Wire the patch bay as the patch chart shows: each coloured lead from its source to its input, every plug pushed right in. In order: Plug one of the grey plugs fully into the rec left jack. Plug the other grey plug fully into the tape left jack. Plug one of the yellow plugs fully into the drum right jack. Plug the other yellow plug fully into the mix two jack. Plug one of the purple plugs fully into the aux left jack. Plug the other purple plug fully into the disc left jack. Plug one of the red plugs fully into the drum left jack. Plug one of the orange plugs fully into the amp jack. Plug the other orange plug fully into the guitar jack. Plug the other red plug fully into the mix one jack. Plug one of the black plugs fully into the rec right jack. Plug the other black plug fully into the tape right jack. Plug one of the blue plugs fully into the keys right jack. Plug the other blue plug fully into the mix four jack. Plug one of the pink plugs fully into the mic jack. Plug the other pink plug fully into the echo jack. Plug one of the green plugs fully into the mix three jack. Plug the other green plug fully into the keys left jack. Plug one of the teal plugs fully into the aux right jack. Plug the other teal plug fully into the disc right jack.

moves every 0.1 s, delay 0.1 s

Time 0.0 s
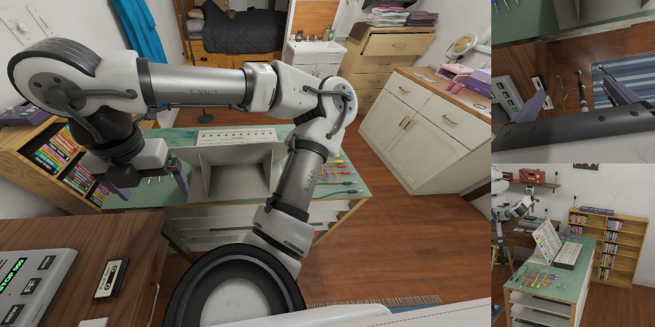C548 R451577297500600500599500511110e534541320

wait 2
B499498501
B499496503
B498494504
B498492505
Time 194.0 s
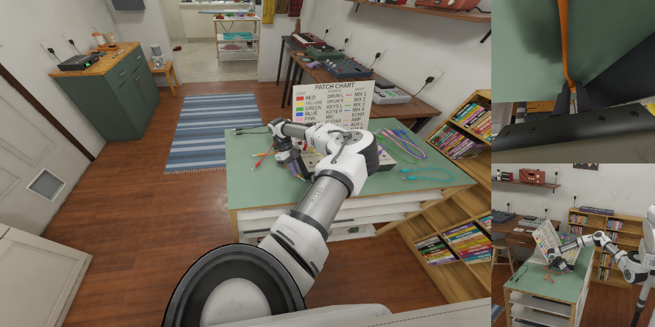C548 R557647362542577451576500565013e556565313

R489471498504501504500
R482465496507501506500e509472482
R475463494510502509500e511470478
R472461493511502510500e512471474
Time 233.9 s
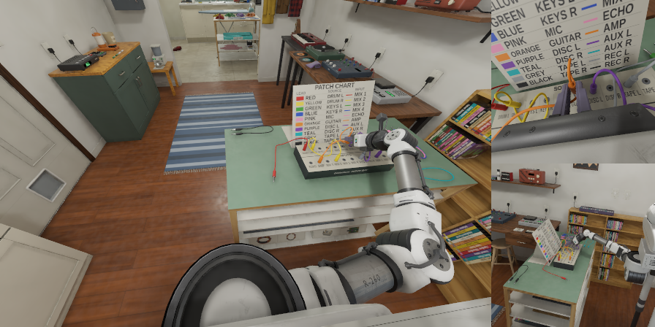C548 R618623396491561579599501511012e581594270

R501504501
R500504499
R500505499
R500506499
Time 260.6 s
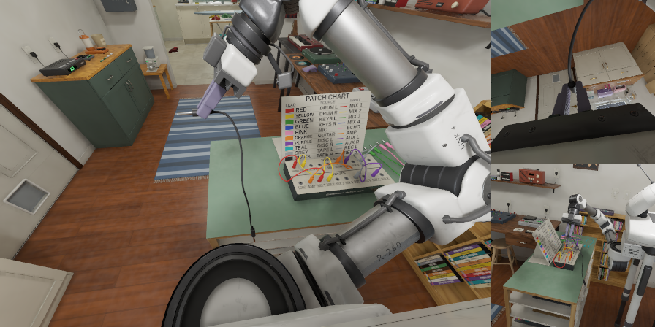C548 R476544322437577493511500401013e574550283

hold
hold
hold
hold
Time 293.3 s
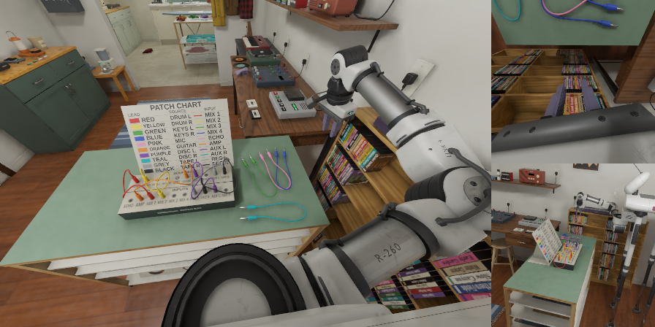C548 R575593369518598507466500594031e577557279

hold
hold
R494500503501496498500
R487500507502491495500
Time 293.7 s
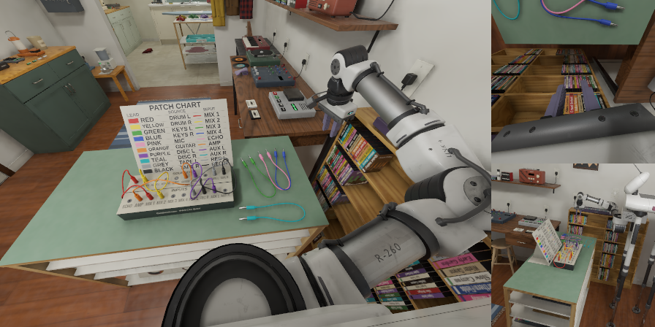C548 R575593369519598507466500594031e577557279

R475501511504485492500
R467503515506479490500
R464509517508475489500e500501501
R467516516510474488500
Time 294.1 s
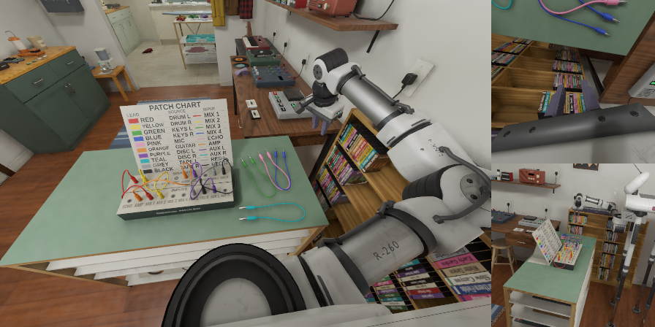C548 R564594375528594519443500582031e577557280

R473526513511474489500
R479535511512474491500
R484541509513473492500e513529477
R488544506514473493500
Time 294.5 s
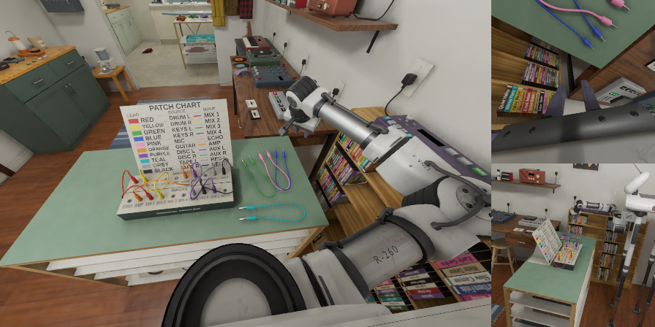C548 R554604380531586542419500559031e579563277

R491545504515474495500
R492545504515474496500
R494545503515475497500
R495542502514477499500
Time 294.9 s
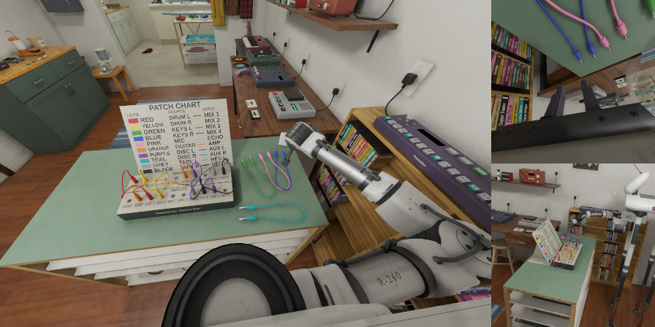C548 R549623382517572567403500524031e584579265

R498533501510484500500
R500523500506490500500
R501513500
hold
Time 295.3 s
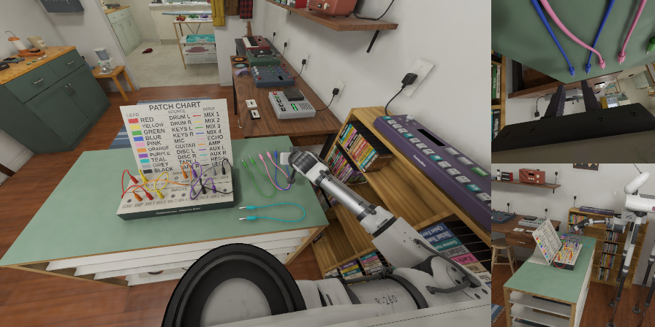C548 R548637383499561579400500499031e584592254

R500500500500500500500
R500500500
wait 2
R500502504500501500497
R500505509500502500500
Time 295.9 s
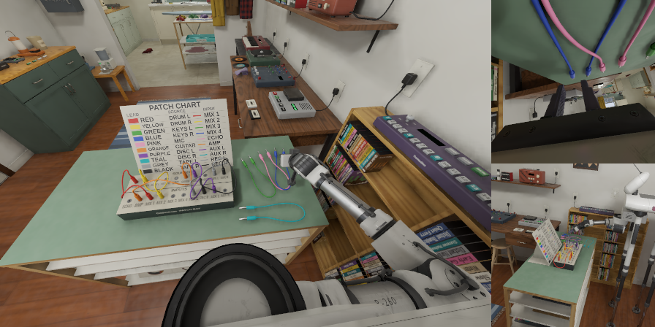C548 R548638383499560580400500498031e584593255

R499509515500504500500
R500512519500506500500
R500514520500505500500
R500515518500504500500
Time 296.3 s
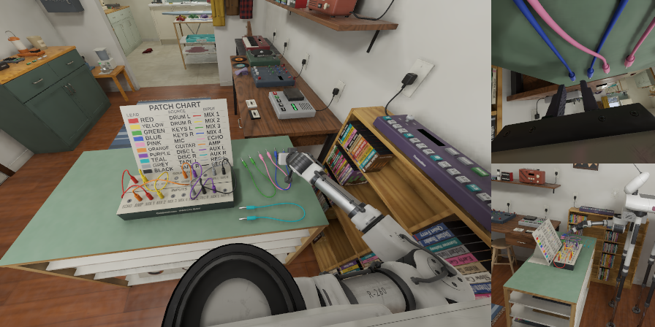C548 R548642390503560580400500504028e582599262

R500514513
R500511508
R501506505
R500503502
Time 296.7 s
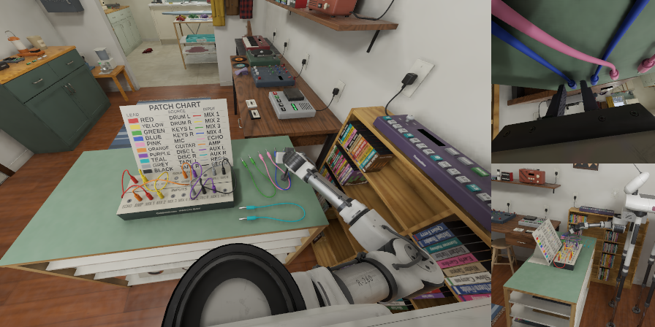C548 R548647395505560579400500507028e580602266

R500502501
R500501500
R500501500500500500473
hold
hold
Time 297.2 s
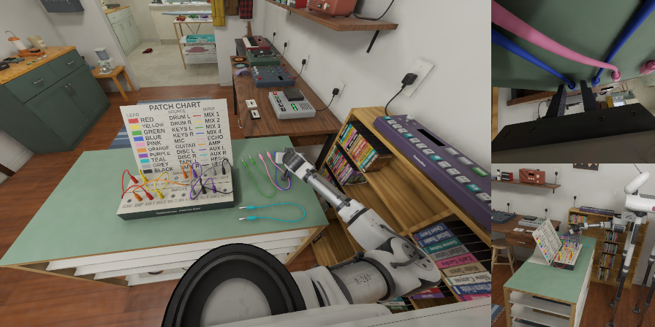C548 R548648395506560580400500507027e580602266

hold
hold
hold
hold
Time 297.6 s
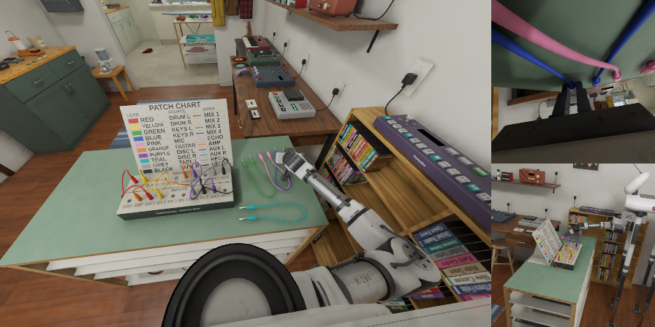C548 R548648395506560580400500507013e580602266

hold
R499496500
R499490499499501500500
R498480495496504500500
R496472490493508501500
R492467482488513502500
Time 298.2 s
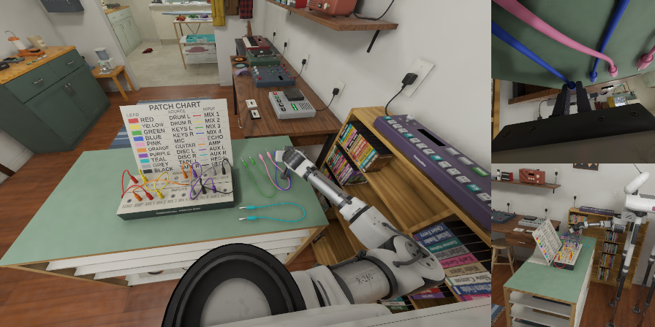C548 R547644394507562578400500509013e581599267

R490465476483517503500
R488464473481519505500
R487464472480521506500
R487464471480521507500
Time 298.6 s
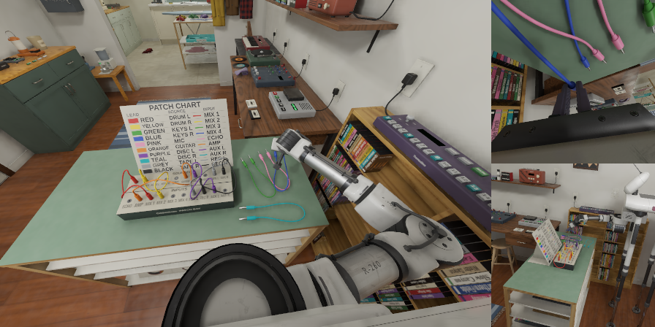C548 R543627384520580557406499535013e581581277

R487464470481521509500
R487464470482521511500
R487463471483521512500e492478515
R487463473483521513500e492464509
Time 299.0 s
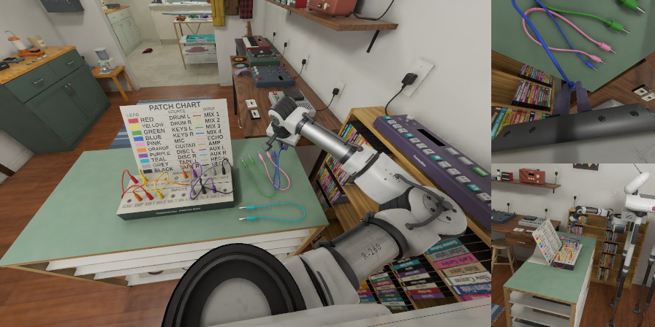C548 R538614373521592531419499558013e578573283

R488462474484521514500e493451499
R490459478486521516500e493457496
R492456483487521517500e493463494
R493454487489521518500e494473495
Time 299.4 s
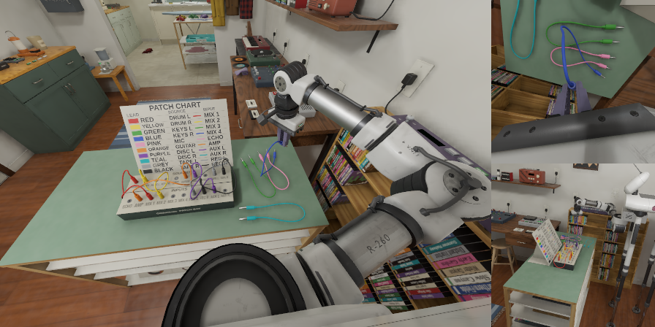C548 R533598362507600506440500580013e575557284

R494453490490522518500e496483496
R495453491492521519500e499491495
R496453492493521519500e501493493
R495453492494521520500e503495489
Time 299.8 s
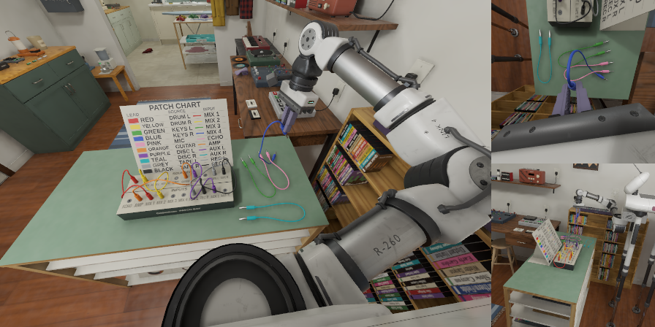C548 R530576357476597493471499596013e574548281

R495453492496521520500
R495453492498520520500
R495453492500520521500
R495455492501519520500
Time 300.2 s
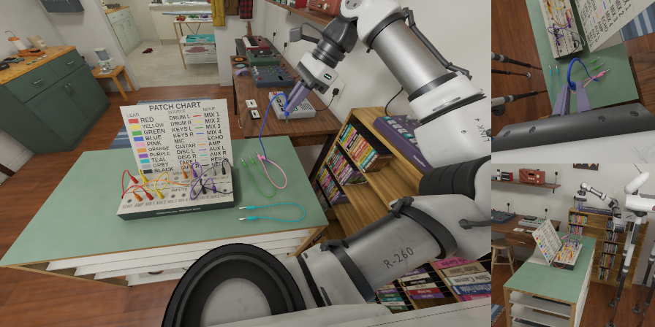C548 R528559354452588499497500600013e575547276

R496459493502518518500
R497469495502514514500
R498480497501509509500
R499491499501504505500
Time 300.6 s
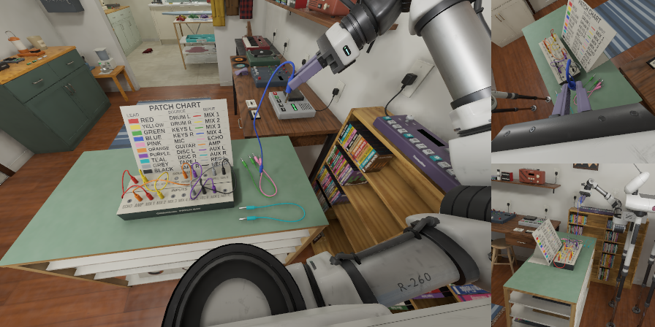C548 R526542351433572516523500597013e579549268

hold
R500500500
hold
hold
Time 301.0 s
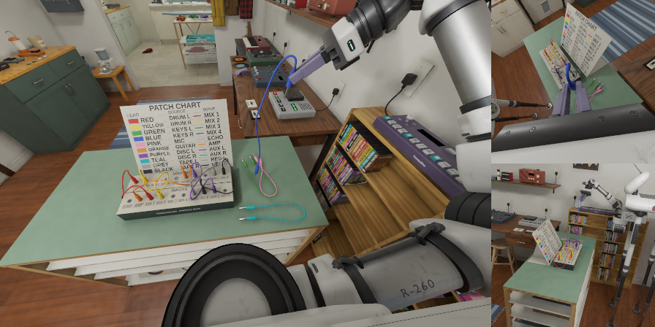C548 R526539351430569519526500596013e579550267

hold
hold
hold
hold
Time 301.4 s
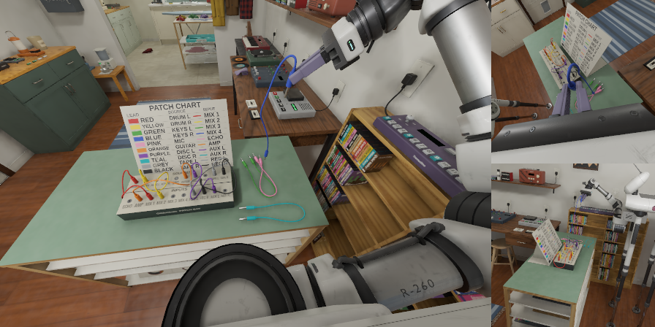C548 R526539351430569519526500596013e579550267

hold
hold
hold
hold
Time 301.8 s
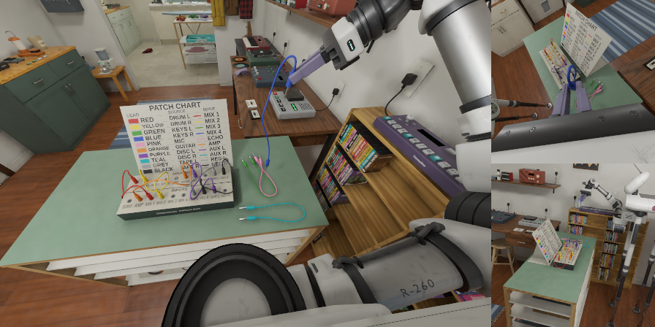C548 R526539351430569519526500596013e579550267

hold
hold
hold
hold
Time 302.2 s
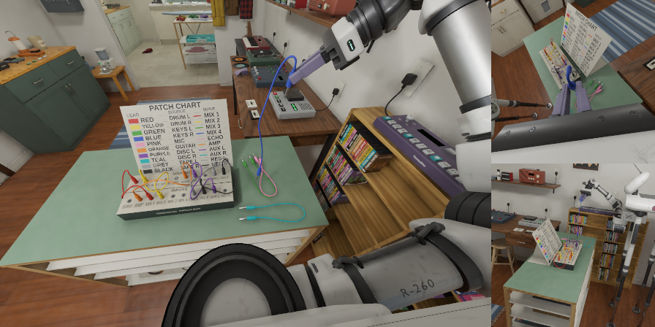C548 R526539351430569519526500596013e579550267

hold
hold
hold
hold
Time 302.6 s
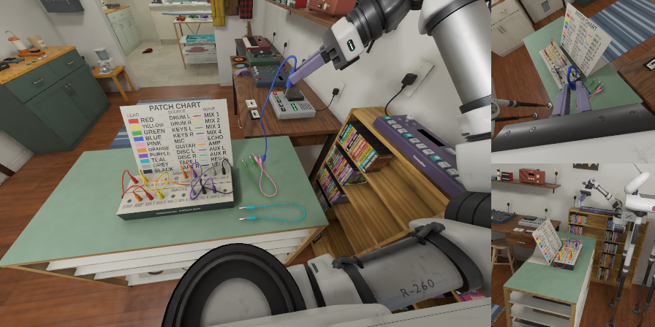C548 R526539351430569519526500596013e579550267

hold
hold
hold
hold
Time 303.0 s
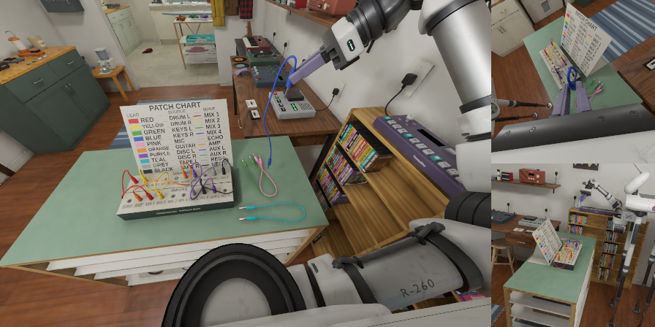C548 R526539351430569519526500596013e579550267

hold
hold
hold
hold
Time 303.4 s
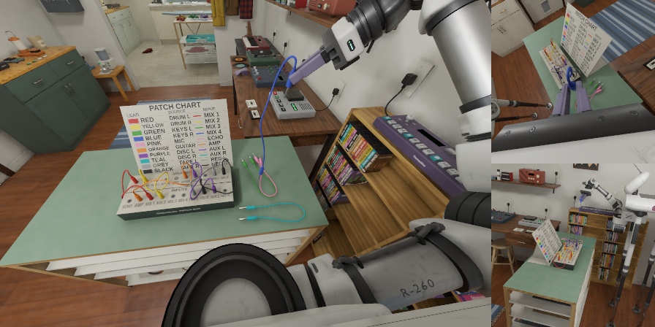C548 R526539351430569519526500596013e579550267

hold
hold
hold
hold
